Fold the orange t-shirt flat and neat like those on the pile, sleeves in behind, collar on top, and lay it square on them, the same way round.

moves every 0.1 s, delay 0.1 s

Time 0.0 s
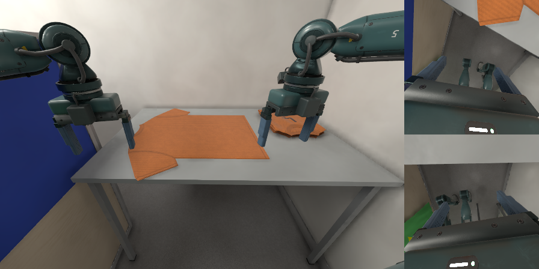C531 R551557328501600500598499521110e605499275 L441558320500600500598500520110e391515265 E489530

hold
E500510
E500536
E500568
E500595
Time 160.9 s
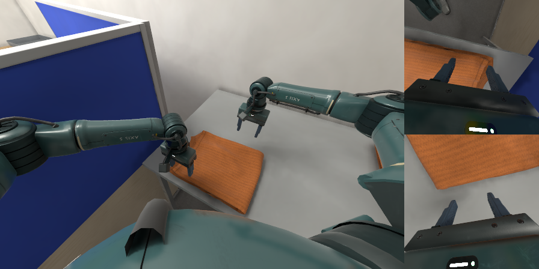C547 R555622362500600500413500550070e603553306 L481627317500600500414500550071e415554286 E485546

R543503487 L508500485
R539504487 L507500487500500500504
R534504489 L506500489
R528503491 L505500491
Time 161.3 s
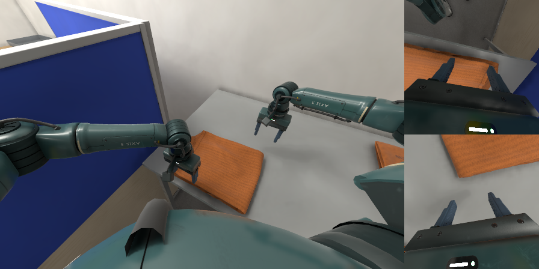C547 R572624357500600500413500550073e613551296 L484627312500600500414500550075e415554287 E485546

R517502494 L503500495
R506501498500500500503 L501500498
hold
hold
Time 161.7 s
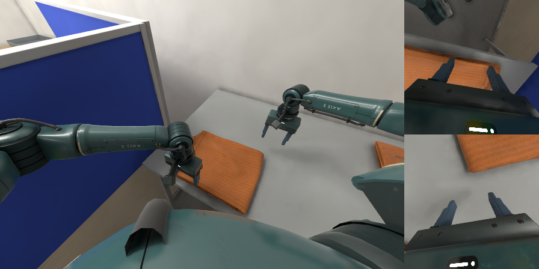C547 R577624355500600500413500550076e615551294 L485627310500600500414500550075e416555287 E485546

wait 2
L500500500
L502500499499499499500e501497501
L507501497499498497500e501497501
L512501495498498495500e504498502
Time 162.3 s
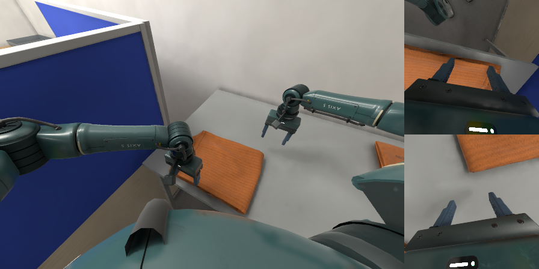C547 R577624355500600500413500550076e615551294 L486627310501600499413501549075e416554287 E485546

L516500492496497493500e502499501
L521499491495495491500e505499502
L526499489494493489500e505499502
L530497488493492488500e505498502
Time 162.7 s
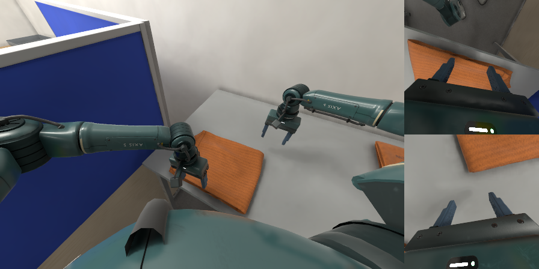C547 R577624355500600500413500550076e615551294 L494627306513599494411514544075e417553288 E485546

L534495487491490486500e505498502
L538493486489488484500e508497503
L541490487488486483500e508497503
L543485488487484483500e509498503
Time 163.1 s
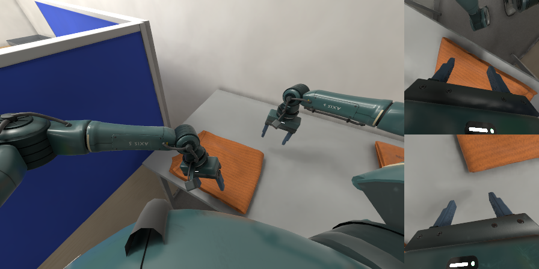C547 R577624355500600500413500550076e615551294 L511623300539591483412542522075e421552289 E485546

L544482490486482482500e509497503
L545479494485479481500e510497503
L545476499483477481500e511498503
L543474506481475482500e512498503
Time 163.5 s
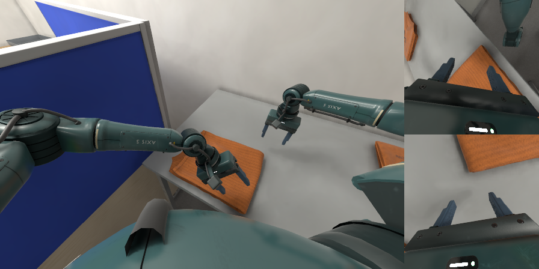C547 R577624355500600500413500550076e615551294 L529616297564574480423563489075e424551290 E485546

L541473513481472482500e512497503
L537474520480470482500e512496503
L531476527479468483500e511498502
L524478535479466484500e512497502
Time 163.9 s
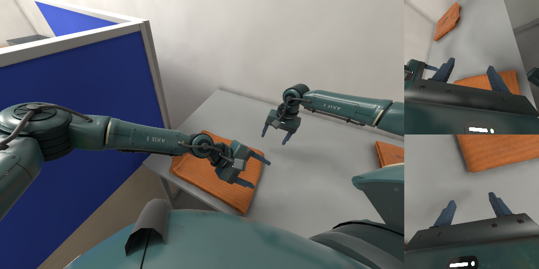C547 R577624355500600500413500550076e615551294 L547603306588548498462568437075e431549292 E485546

L517483540479465485500e513497502
L508488546479463486500e513497502
L499493550481461487500
L491497548483462490500e511498501
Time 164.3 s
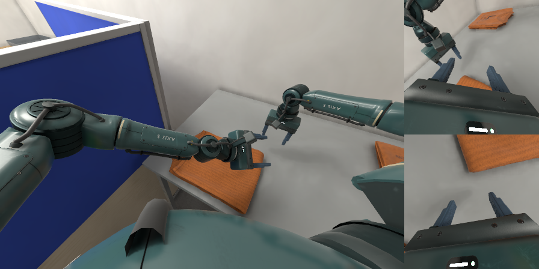C547 R577624355500600500413500550076e615551294 L551598325587533536518546413075e436548293 E485546

L485502542486466494500e508503500
L482505533489473499500e506506500
L483509524489479503500e501509499
L484511516489484506500e501511499
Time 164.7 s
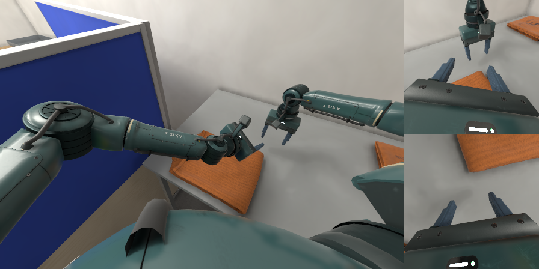C547 R577624355500600500413500550076e615551294 L545600339569538561553530421075e439549293 E485546

L484513509488488507500e500510499
L481515506486489508500e499508499
L477517505484489509500e497505499
L471517504482488511500e496503499
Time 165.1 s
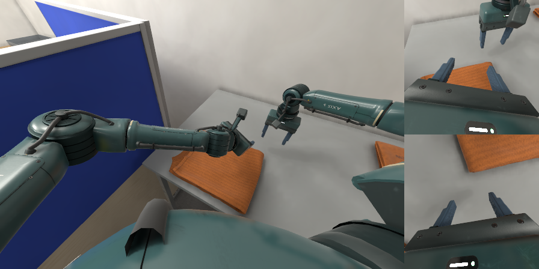C547 R577624355500600500413500550076e615551294 L536606343550560562566521427075e438553292 E485546

L464516503481486512500e496497500
L460515499481484513500e498493501
L458512496481484513500
L460507491480486513500
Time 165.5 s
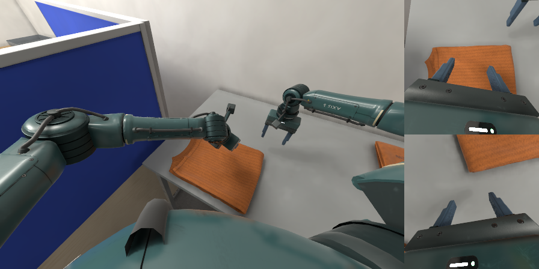C547 R577624355500600500413500550076e615551294 L519613343523584550578515439075e436551292 E485546

L463502488481488512500
L468498485482490510500e497488501
L474493485483492508500e498487501
L479489486484494506500e499489501
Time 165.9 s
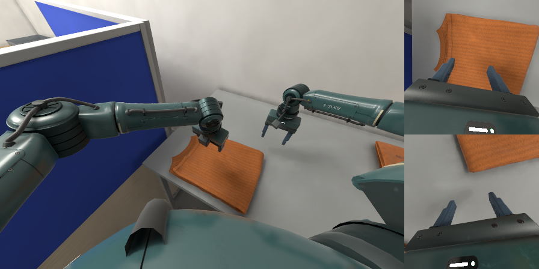C547 R577624355500600500413500550076e615551294 L505612337504596527584511447075e435546293 E485546

L485487487486496504500e498492500
L489485489488497502500e498493500
L492485491490498501500e498491500
L494487493491499500500e498492500
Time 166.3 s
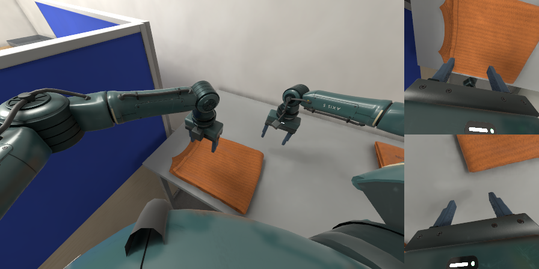C547 R577624355500600500413500550076e615551294 L500607333500599510586505450075e434544293 E485546

L496489494493500500500
L497491496495500500500
L498494497497500500500
hold
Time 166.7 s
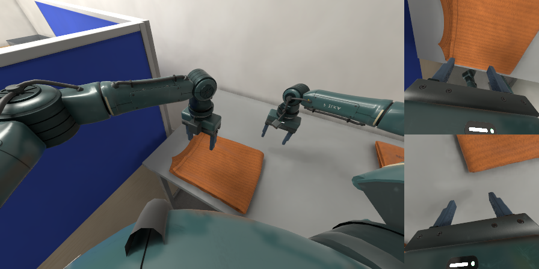C547 R577624355500600500413500550076e615551294 L498602330500600501586500450075e433541293 E485546

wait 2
R499500500
R495500501501500501500
R488499502501500504500 L500500500
R480498503502500508500e498498503
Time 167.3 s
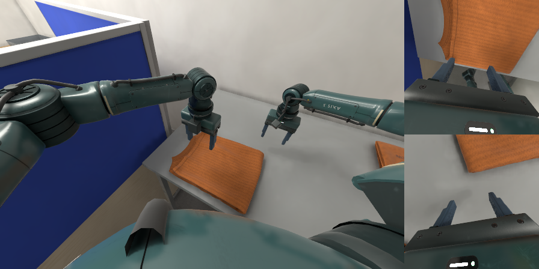C547 R575624356499600500414498550076e615551294 L498601330500600500586500450075e433541293 E485546

R472497505502500512500e498497503
R464494506503500515500
R457491507504500518500
R450486508504501521500
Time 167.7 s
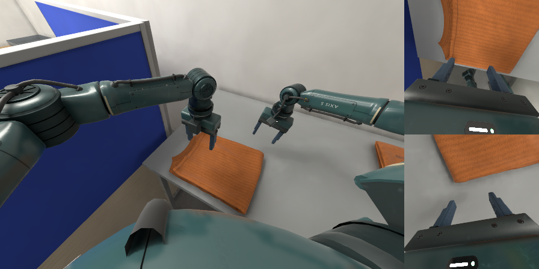C547 R564622357483598503415484550076e614551295 L498601330500600500586500450075e433541292 E485546

R445480509504503524500e496500505
R441473511504504527500e496498505
R440465513505505529500e495500506
R441459514505507531500e495503505
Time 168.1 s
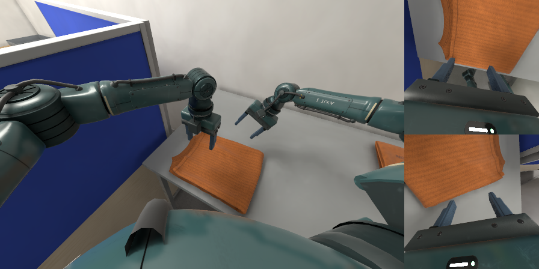C547 R541614361450586510428453551076e612551297 L498601330500600500586500450075e433541292 E485546

R443452516503510532500e494503506
R448447518502513533500e494503506
R455442521500515533500e493503507
R464441524498518533500e493505506
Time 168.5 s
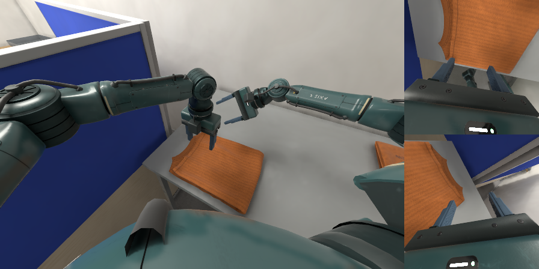C547 R513591369417549526473423557076e609552301 L498602330500600500586500450075e433541292 E485546

R474443528496520532500e492504507
R484449529493522530500e492504507
R494456532490524528500e492503507
R502468531486526526500
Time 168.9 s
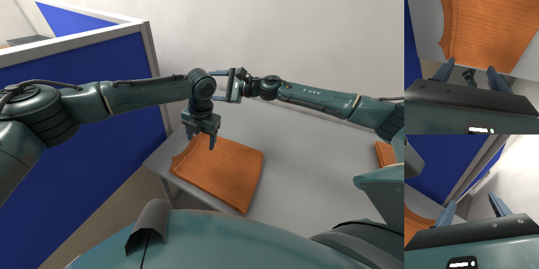C547 R504570380413516547521425563076e606554303 L498602330500600500586500450075e433541292 E485546

R508482530482527523500
R511495526478526520500e490506507
R514508521475525515500e491506506
R514523512472523511500e490504507
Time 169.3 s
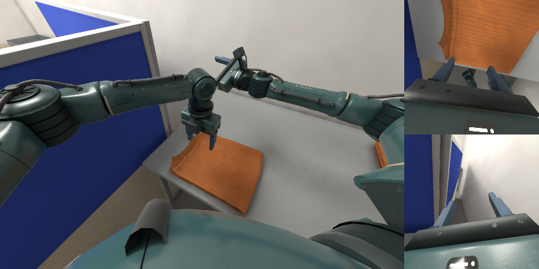C547 R507561394438508578570462560076e601556307 L498601330500600500586500450075e433541293 E485546

R513533505470522508500e490503507
R513540501468521506500e487502509
R514546498466520505500e486499510
R516548497465521504500e484498511
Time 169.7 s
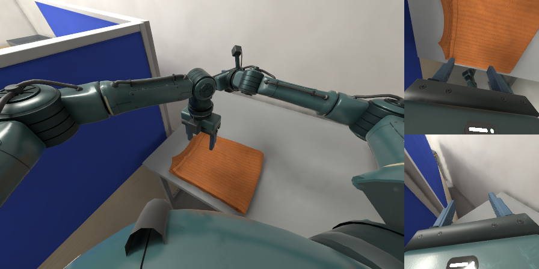C547 R512574396460535584589492546076e597556309 L498601330500600500586500450075e433541293 E485546

R516547496465523504500e480497513
R516543494466524504500e479495513
R515536491469523503500e479491513
R512529487471522503500e481490511
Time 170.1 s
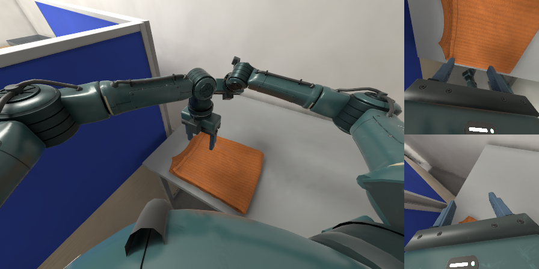C547 R519594394482573565598513512076e589555314 L498601330500600500586500450075e433541292 E485546

R508521483473520502500e481491510
R505514481476518501500e480493510
R503509481478516501500e484493507
R501506482481514501500e486492506
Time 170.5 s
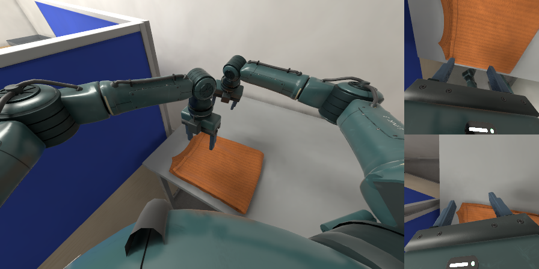C547 R523604386497595531595512472076e579551319 L498601330500600500586500450075e433541292 E485546

R500501483483512500500e487492505
R499499485486510500500e489494504
R498498488489508500500
R498498491492505500500
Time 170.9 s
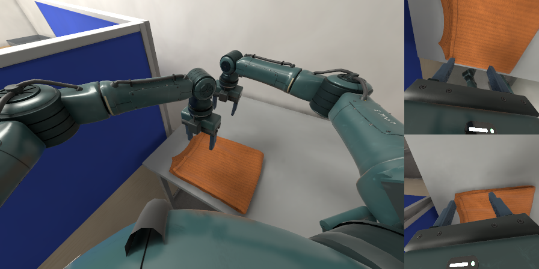C547 R523605379500600508589504454076e575548321 L498601330500600500586500450075e433541293 E485546

R499498494494504500500
hold
R500499499
hold
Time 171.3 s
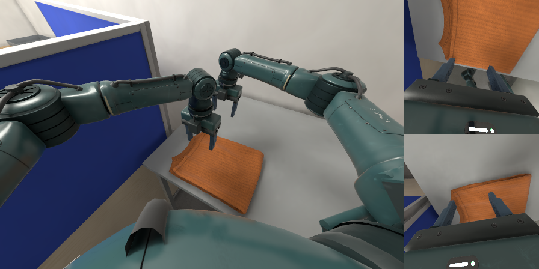C547 R522604377500600500586500450076e573548321 L498602330500600500586500450075e433541292 E485546

R500500500500500500500
hold
B500500501
B504504511
B509509527
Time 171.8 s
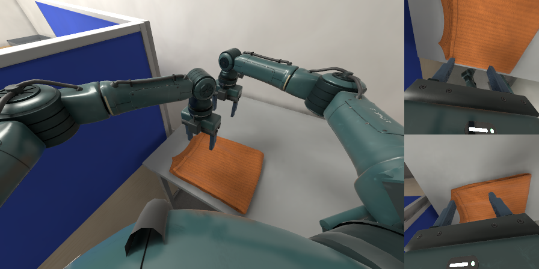C547 R522604377500600500586501450076e572548322 L498601330499600500586501450075e433541293 E485546

B513513539
B513513538
B509508525
hold
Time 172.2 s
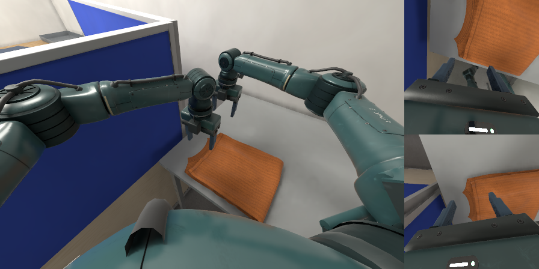C547 R523604376500600500586500450076e574548321 L498602330500600500586500450075e434541292 E485546

hold
hold
hold
hold
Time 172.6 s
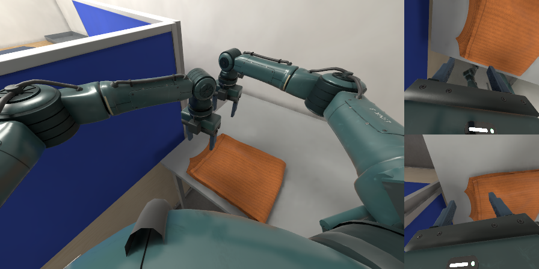C547 R522604377500600500586500450076e573548321 L498602330500600500586500450075e433541292 E485546

hold
hold
R500504500 L499504500
R499508499499501499500 L497509500499501499500
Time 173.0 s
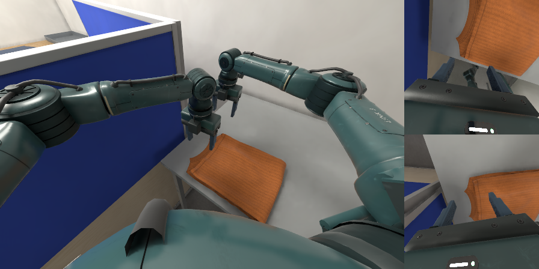C547 R522605377500600500586500450076e573548321 L498602330500600500586500450075e433541293 E485546

R499513498499502498500 L496514500499502498500
R499515498499502498500 L495516501499502498500
R499518498499502498500 L495519500499502498500
R498520498498502498500 L494521500499502498500
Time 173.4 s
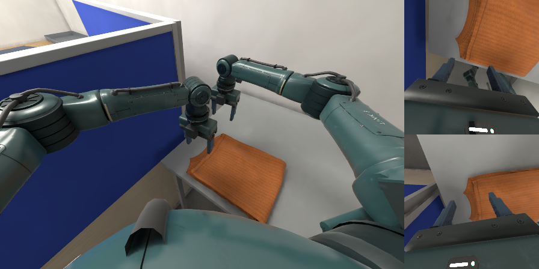C547 R522611376503600499585497447076e571551322 L496609330503600498585497447075e431546292 E485546

R498521497498502498500 L493523501498502498500
R499522497499502498500 L492524501498502498500
R498523497499502498500 L493524500498502498500
R498523497498503497500 L493524500499503497500
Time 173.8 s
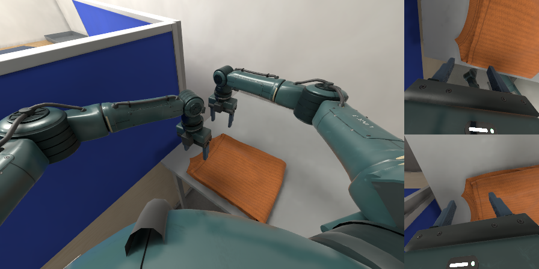C547 R521621374506600496583493445076e568556322 L493619330506600495583493445075e429553291 E485546

R498521498498503498500 L492523501499503497500e494511497
R498520498498502498500 L493522501499502498500
R499518498499502498500 L495519501499502498500
R499516498499502498500 L495517500498502498500
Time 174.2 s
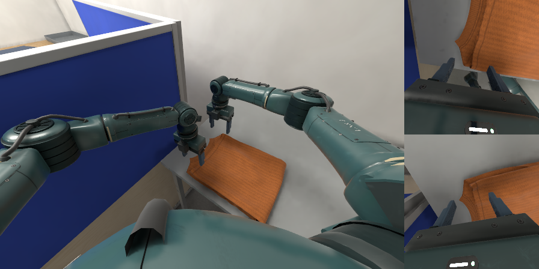C547 R520628374509599493581489442076e564559321 L491628330509599494581489442075e427556290 E485546

R499513499 L495514500
R499510499499501499500 L497511500
R500506499 L498506500500500499500
hold
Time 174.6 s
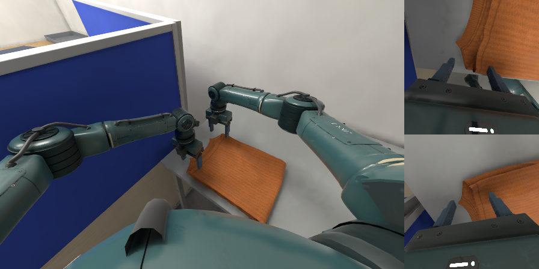C547 R520634373511599491579486441076e561562321 L489633331510599492580487441075e427560289 E485546

hold
R500499500
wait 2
R500501500 L500501500
R500504500 L501503500
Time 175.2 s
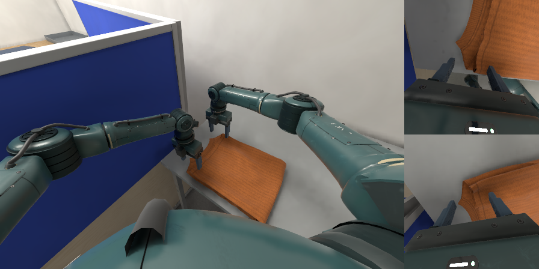C547 R520634373511599492579486441076e560562321 L489634330511599492580486441075e426561289 E485546

R501506500 L501506500
R501508501 L501508500500500500503
R501509501 L501509500
R501510500501500500503 L502510499
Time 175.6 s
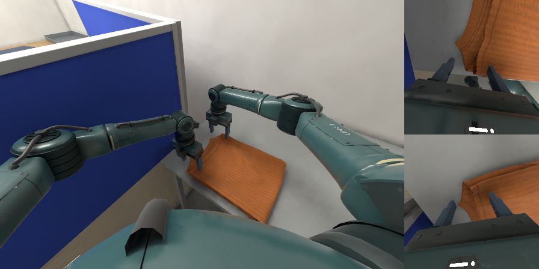C547 R521637373511599492579487441076e559564321 L489636330511599492580486441078e427563288 E485546

R502511500 L502511499500500501500
R502511501500500500500 L502511499
R501510501e495501500 L502509500
R501508501 L501508500
